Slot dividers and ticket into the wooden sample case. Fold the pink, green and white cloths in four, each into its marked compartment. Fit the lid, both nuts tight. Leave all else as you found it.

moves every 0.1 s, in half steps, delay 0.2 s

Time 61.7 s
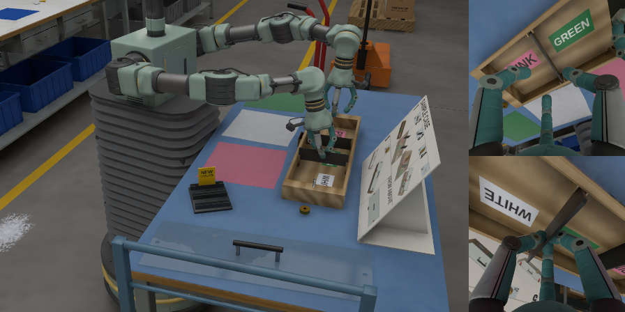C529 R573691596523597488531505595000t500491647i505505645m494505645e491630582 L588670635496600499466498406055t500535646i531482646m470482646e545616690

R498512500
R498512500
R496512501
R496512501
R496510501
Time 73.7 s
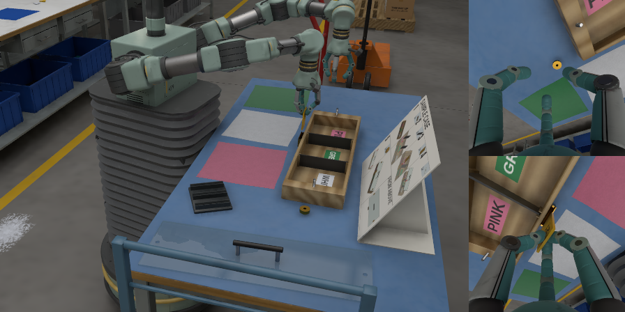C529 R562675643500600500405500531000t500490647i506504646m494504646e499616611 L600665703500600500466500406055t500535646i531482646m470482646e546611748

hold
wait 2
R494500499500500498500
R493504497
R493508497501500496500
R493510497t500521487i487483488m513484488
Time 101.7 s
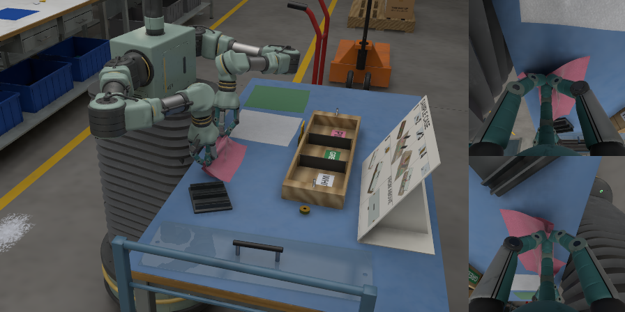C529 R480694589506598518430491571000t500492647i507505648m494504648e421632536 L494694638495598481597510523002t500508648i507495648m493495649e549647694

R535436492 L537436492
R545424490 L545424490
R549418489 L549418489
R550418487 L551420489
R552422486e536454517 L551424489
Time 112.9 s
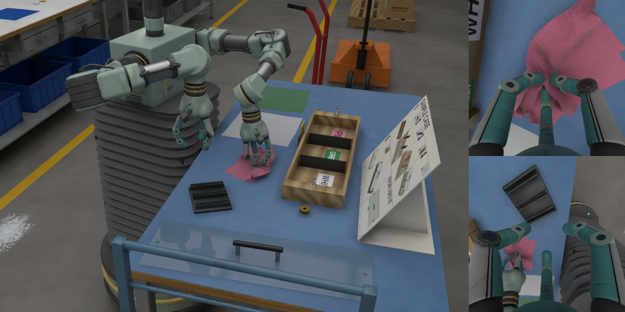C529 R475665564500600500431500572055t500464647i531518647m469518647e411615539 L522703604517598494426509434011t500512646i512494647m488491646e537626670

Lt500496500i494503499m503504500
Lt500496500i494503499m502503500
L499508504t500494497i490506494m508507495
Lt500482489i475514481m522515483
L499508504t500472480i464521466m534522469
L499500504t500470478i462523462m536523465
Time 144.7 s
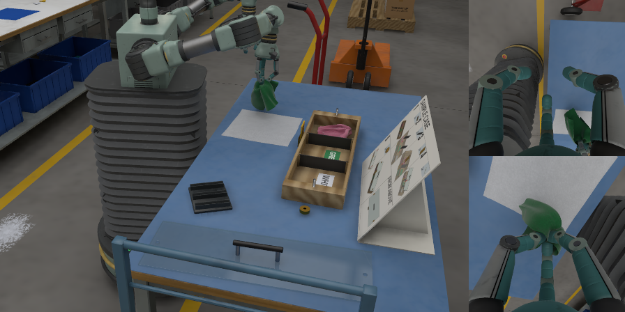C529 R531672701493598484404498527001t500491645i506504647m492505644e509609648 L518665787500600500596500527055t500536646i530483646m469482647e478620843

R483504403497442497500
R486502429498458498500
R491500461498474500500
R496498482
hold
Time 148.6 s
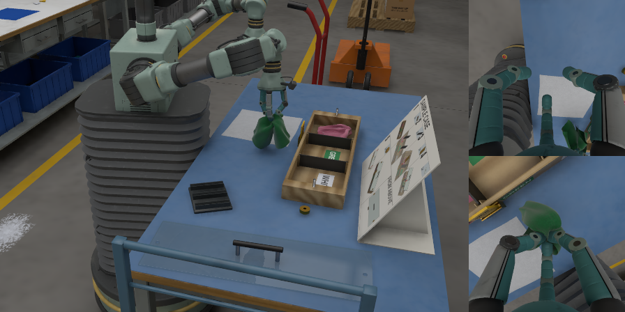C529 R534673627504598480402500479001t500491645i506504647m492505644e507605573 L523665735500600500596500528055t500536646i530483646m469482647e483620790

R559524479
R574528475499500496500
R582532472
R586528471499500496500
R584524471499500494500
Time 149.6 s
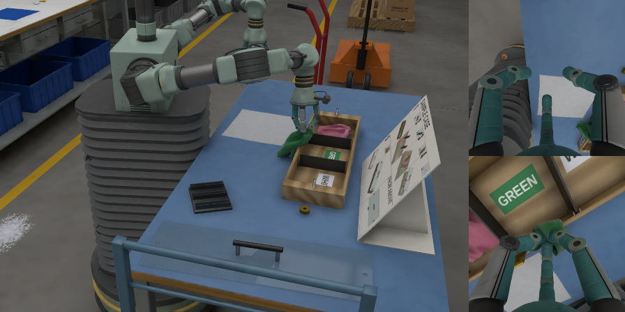C529 R564683618508597479402504479001t500491645i506504647m492505644e512613578 L523665735500600500596500528055t500536646i530483646m469482647e483620790

R564522476
R561524478497500495500
R559524479499500494500
R551526483
R543528482499500496500
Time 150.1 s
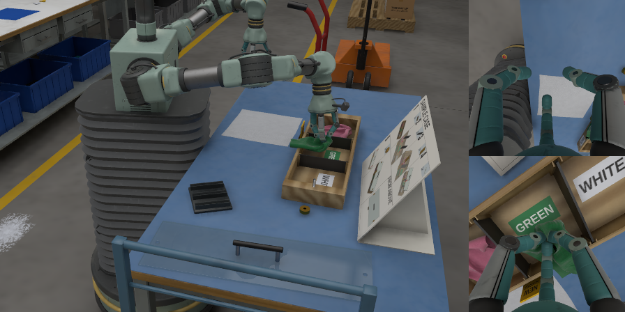C529 R577687613511597478402507480001t500491645i506504647m492505644e515618582 L523665735500600500596500528055t500536646i530483646m469482647e483620790

R534532486
R528534488
R523534491500498498500
R519530492
R513524493
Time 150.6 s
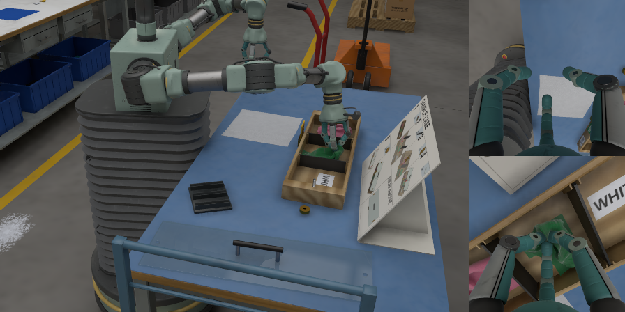C529 R586694611513597477402508480001t500491645i506504647m492505644e518624588 L523665735500600500596500528055t500536646i530483646m469482647e483620790

R509516494t500528480
R503510497t500520487i472483475m523486481
Rt500505496i492495492m507495495
Rt500493501i508504499m494503502
Rt500491501i510505499m492504502
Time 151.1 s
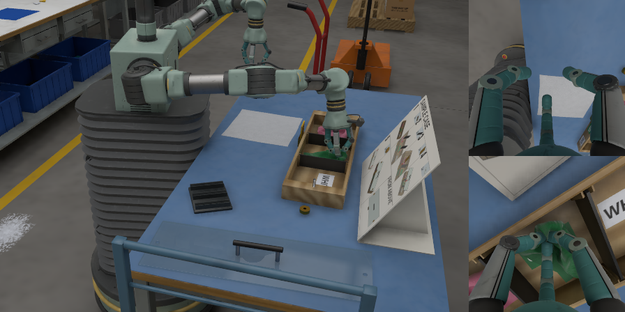C529 R589699610513597477403508479002t500491645i506504647m492505644e519629591 L523665735500600500596500528055t500536646i530483646m469482647e483620790

Rt500490502i511506500m490505503
Rt500495501i507504501m494503502
Ri502501501m498501501
Rt500501499m501499499
Rt500505498i494497498m507496497
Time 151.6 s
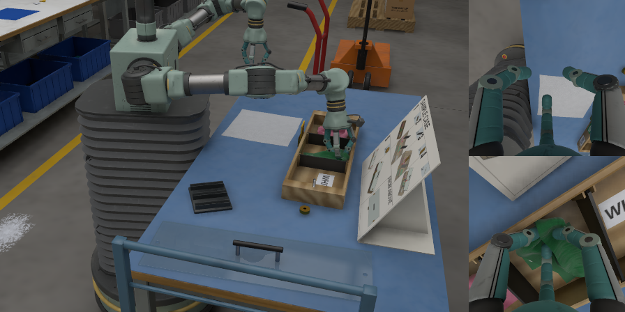C529 R589699610513596477403509479022t500481647i516509646m483509647e519629591 L523665735500600500596500528055t500536646i530483646m469482647e483620790

Rt500509496i489494494m512493494
Rt500510496i488493493m513493493
Ri492495496m508496496
Rt500502500i498499500m502499500
Rt500499501i500501501m500501501
Rt500498501i502501501m499501501
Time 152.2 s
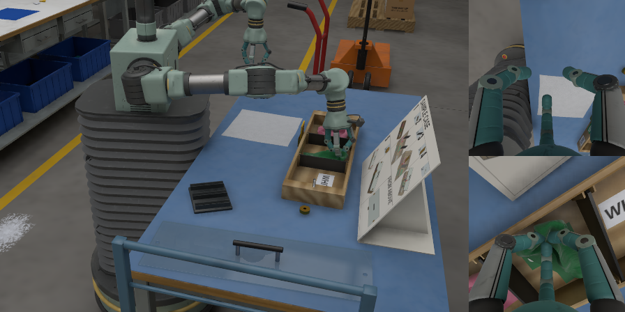C529 R589699610513596477403509479005t500488644i509505643m492504643e519629591 L523665735500600500596500528055t500536646i530483646m469482647e483620790

Rt500498501i502501501m498502501
Ri503501502m497502502
Rt500498502i503502502
Rm498501502
Rm498501501
Rt500496500i504502501m495503501
Rt500497500
R496494499t500493500i506504501m493504501
R496490499
R494482501
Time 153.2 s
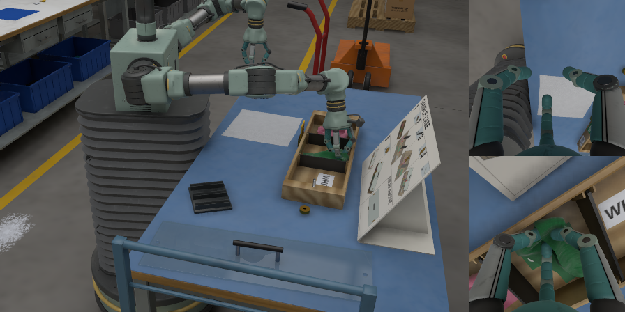C529 R589699610513596477403509479017t500483646i514508646m486508646e519629591 L523665735500600500596500528055t500536646i530483646m469482647e483620790

R493470504i502501500
R493454506t500493500i507503500m493504500
R491434506t500489500i510505500m490506500
R492420508i509505500
R490408508
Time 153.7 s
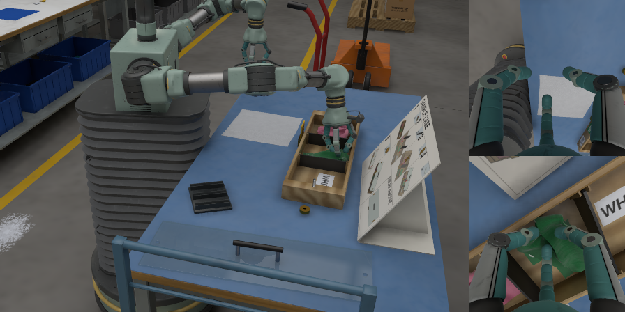C529 R589695610513596477403509479030t500477646i520512646m480511647e519627591 L523665735500600500596500528055t500536646i530483646m469482647e483620790

R491414506
R493428504
R494452501
R496474501
R496488499
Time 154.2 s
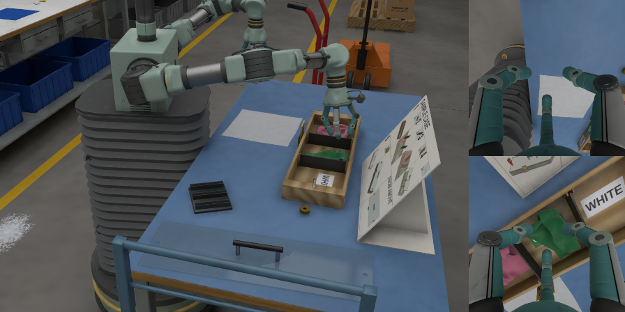C529 R588677612514596477403509479050t500467646i528516647m471517647e517616593 L523665735500600500596500528055t500536646i530483646m469482647e483620790

hold
hold
hold
R489504498503506495500t500499500i501501500
R481512496508514490500
R466522495515524482500m499500500
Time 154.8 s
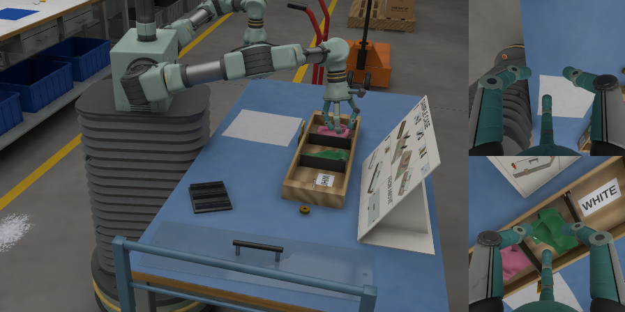C529 R587675612513596477403509479050t500467646i529516647m471517647e516615592 L523665735500600500596500528055t500536646i530483646m469482647e483620790

R453532492521534475500 L497496497
R441540494526542468500
R438546495527546465500
R442548498526542470500
R451552499523534474500
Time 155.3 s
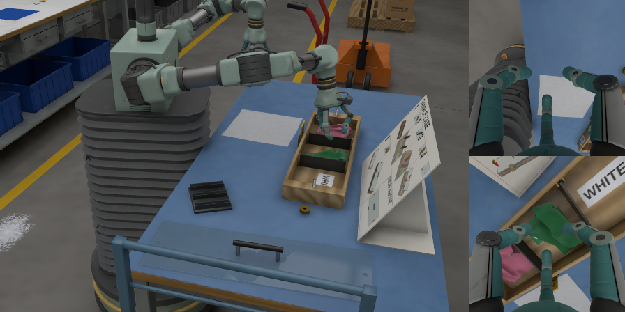C529 R581681612523596484403523497052t500466646i529517647m471517647e513616577 L523665735500600500596500528055t500536646i530483646m469482647e483620790

R467556499515524484500
R481556498508514490500
R492548500
R496536499
R496520499
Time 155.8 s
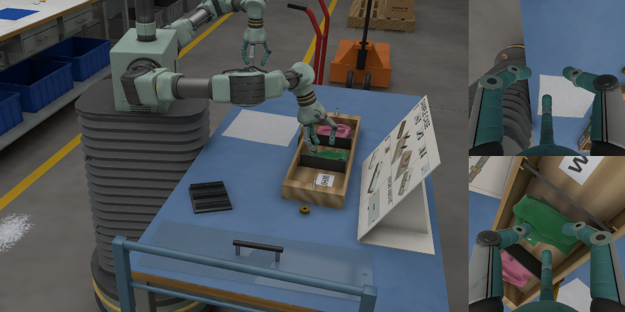C529 R573692612536593490410537523052t500466646i529517647m471517647e509624563 L523665735500600500596500528055t500536646i530483646m469482647e483620790

hold
hold
hold
hold
hold
R498500498
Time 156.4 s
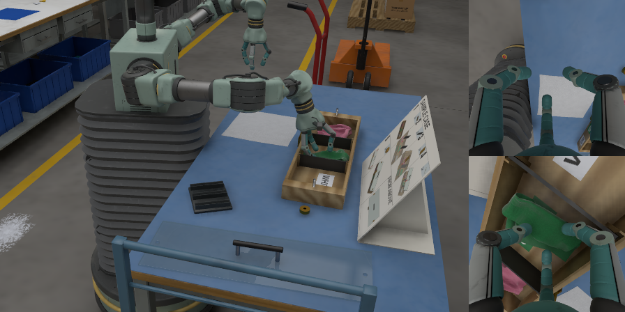C529 R573697612536593490411538524052t500466646i529517647m471517647e509627563 L523665735500600500596500528055t500536646i530483646m469482647e483620790

R498504498
R498508498
R500510498
R500512498502500500500
R500512498
R498512498
R498510498
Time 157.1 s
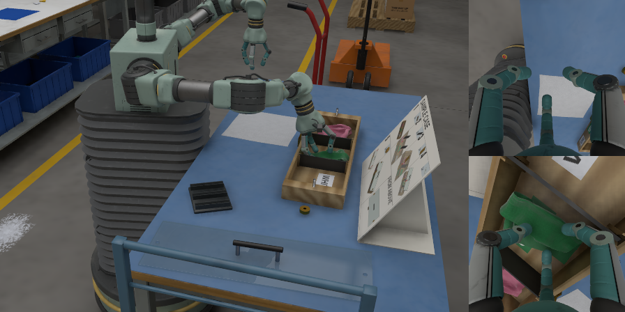C529 R573698612536593490411538524051t500466646i529517646m471517647e509628563 L523665735500600500596500528055t500536646i530483646m469482647e483620790

R498504498
R498504498m500501500
hold
Ri501502501
hold
Rm499502500
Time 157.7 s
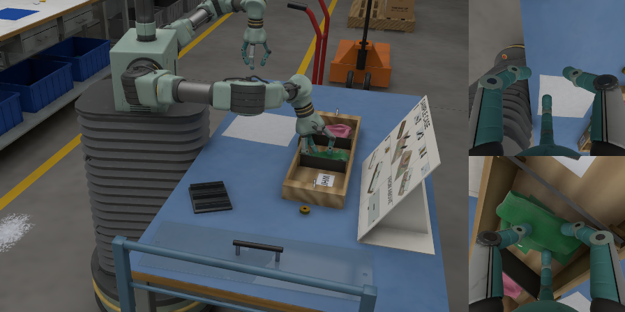C529 R573700612537593490411538524051t500466646i529516646m471516646e509630563 L523665735500600500596500528055t500536646i530483646m469482647e483620790

Ri502503501m499503500
hold
hold
Ri502504502
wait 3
Ri503505501m499502501
hold
R498504498498500502500
Rt500493500i510509501m493506501
R500504500t500484500i519515500m483511500
R500504502t500478500i529520498m473517499
R503506503i530520497m471518498
R503508503500500500500i528517496m474516497
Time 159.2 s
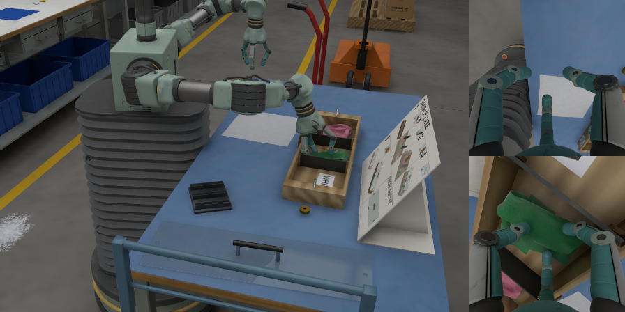C529 R573700612536593490410537524060t500460646i532519646m469519646e510629564 L523665735500600500596500528055t500536646i530483646m469482647e483620790

R500510502t500497500i523514496m478513497
R498510502m482511498
R498510500i517510497
R500510502i514508498
R500510502m491506499
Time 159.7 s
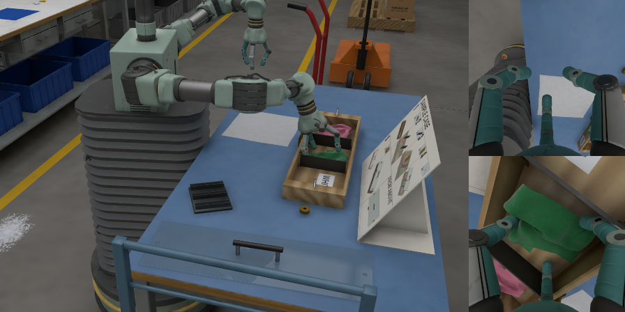C529 R575699614536593490410537524105t500443646i552532645m446531645e510629565 L523665735500600500596500528055t500536646i530483646m469482647e483620790

R500510502i510505499m493505500
R502510502i507503499m495503500
R503510503i503501500m497502501
R505508503i500500501m499500501
R505508503i497498501m501499501
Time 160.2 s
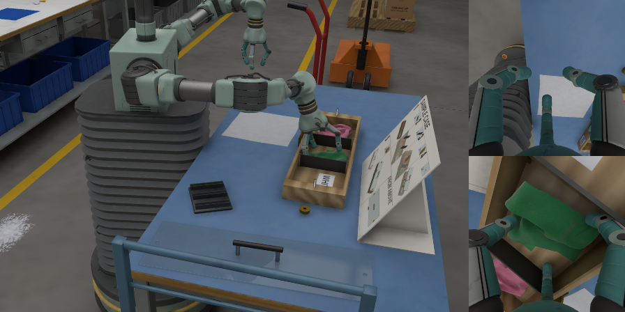C529 R575699615535593490410537524113t500443647i560535645m442534645e511629566 L523665735500600500596500528055t500536646i530483646m469482647e483620790

R505508503i494496502m504497502
R505508503i491494502m505496502
Ri489494502m506494502
R504508499i489495501m506493501
Ri491496500m507492501
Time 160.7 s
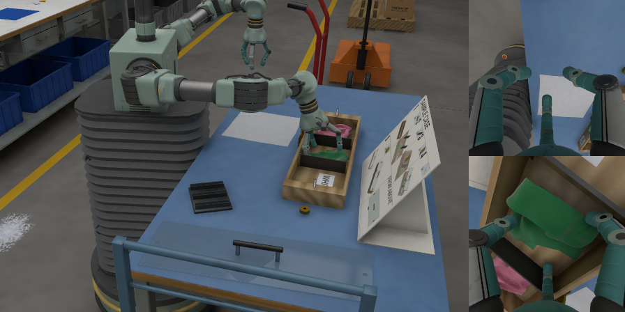C529 R576698616535593491410536524110t500443646i558532646m444535646e512629568 L523665735500600500596500528055t500536646i530483646m469482647e483620790

Ri493497500m507491501
Ri494497500m508491501
Ri498499500m508491502
Rm507492501
Ri497498500m506496501
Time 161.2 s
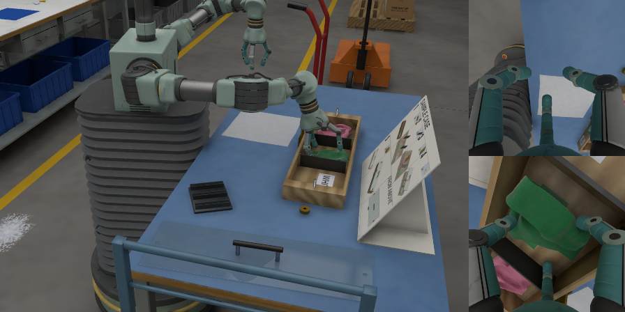C529 R577699617535593491410536524099t500443647i548528647m448530646e512630568 L523665735500600500596500528055t500536646i530483646m469482647e483620790

R501500496t500508500i490494500m511495500
R499492496t500511500i489493501m511497500
R499480496t500511500i489494500m511497500
R497464497t500511500i490494500m511495500
R498456498499498496500t500511500i496497500m510495500
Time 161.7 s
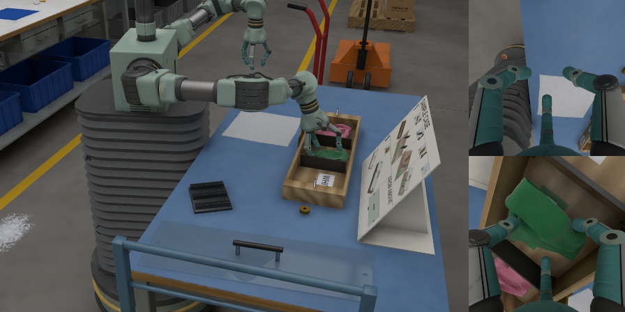C529 R577699616535593490410537524082t500449647i541524647m457523647e512629568 L523665735500600500596500528055t500536646i530483646m469482647e483620790

R500460498497496497500t500510500i496497500m505497500
R501470496497496495500t500505500i496498500m504498500
R505480495494494493500m504498499
R505490493494494491500t500508498i488493497m513492496
R507494492494492489500t500503499i497498499m504498499
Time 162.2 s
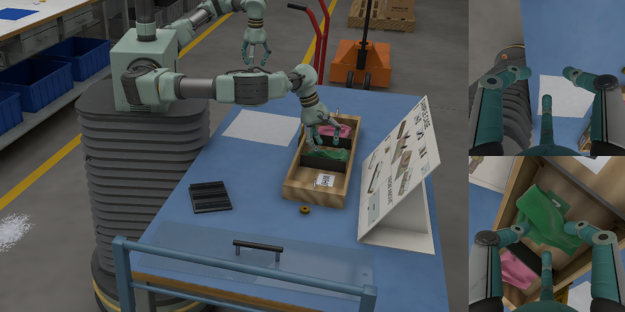C529 R577692616537592489411539522057t500464647i532518647m468518647e511625568 L523665735500600500596500528055t500536646i530483646m469482647e483620790

R505494493494492489500t500501500i501500500m498501500
R507494494494492489500t500497501m494504502
R507494494494492491500
R507494492494492491500
R505496493494492491500
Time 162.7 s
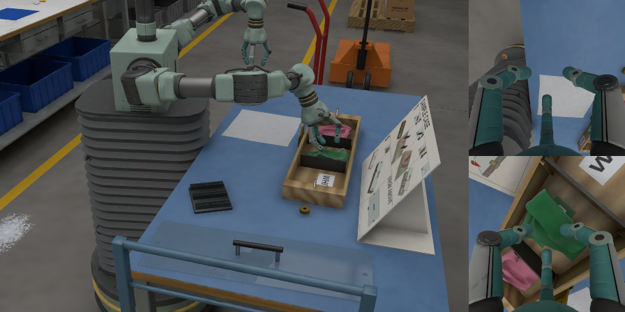C529 R579691615544589487412546516049t500467646i528516646m472516646e511624567 L523665735500600500596500528055t500536646i530483646m469482647e483620790

R505502493494492491500
R503512495494494493500
R501524496497496495500
R500532498
R498534498
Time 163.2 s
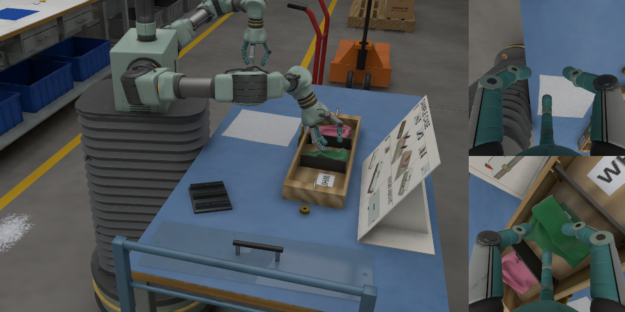C529 R581691614550585486415551509052t500466646i529517646m471517647e510624566 L523665735500600500596500528055t500536646i530483646m469482647e483620790

R498530498
R498524498
R498516498
R498512498
hold
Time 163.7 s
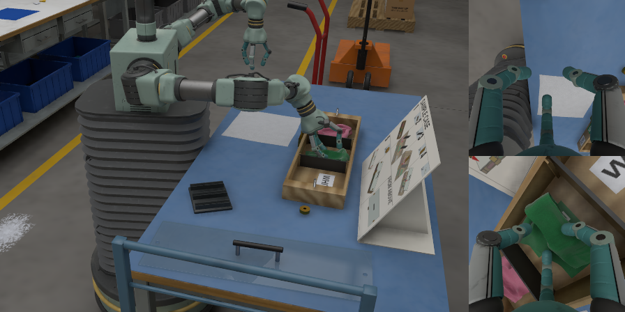C529 R581698614551585486415553507052t500466646i529517646m471517647e511629566 L523665735500600500596500528055t500536646i530483646m469482647e483620790

hold
Ri500501500
hold
Ri501501501m498502501
Ri501501501
Rt500498500i503502501m496504501
R500502498500502500500i502502500m495504501
R502500500500504500500t500496500i504503500m493506501
R502500502502506500500m492506501
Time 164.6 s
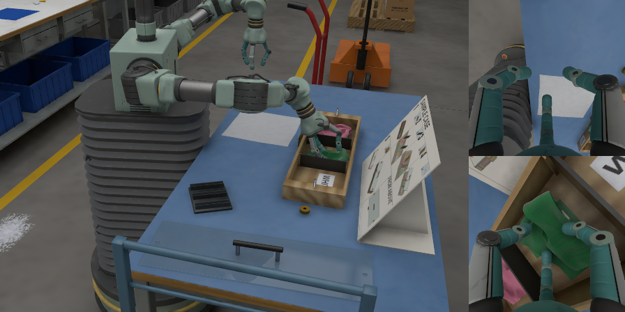C529 R581699614551585486415553508052t500466646i530517647m471516646e511630566 L523665735500600500596500528055t500536646i530483646m469482647e483620790

R503500503502506500500t500496500i503502500m490507501
R503500503502506500500m490507501
R503500503t500496500i503501500m488508501
R503500503500504500500m488508501
R503500503500504500500t500496500i503502500m487508501
